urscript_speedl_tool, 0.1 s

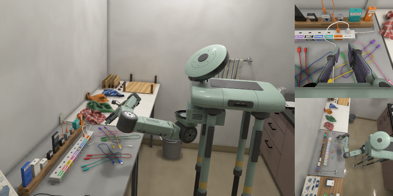R -229 766 1801, -69 71 11, 15 0 99, 25. Base. Camera 1734, 1 31 95, 100 -4 0

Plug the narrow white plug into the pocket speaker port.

speedl(in_tool([-0.109, -0.031, -0.070, -0.07, -0.77, 0.03]), a=5)
rq_move(202)
set_base([0.000, 0.000, 0.00])
